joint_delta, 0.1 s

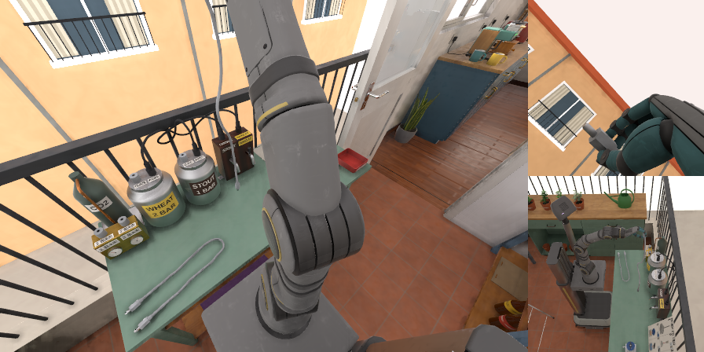R joints 27 -8 8 61 27 40 -20, 491 -61 1488, 80 -3 -60, 60 -3 80, 11, tips 12 26 104, 18 51 105, 3 50 105. Torso joints 518. Base. Camera 2 110 1490, 54 -42 -73, -61 -79 0

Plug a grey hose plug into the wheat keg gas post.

R500500500500500500499489t502520492i499488495m500495498
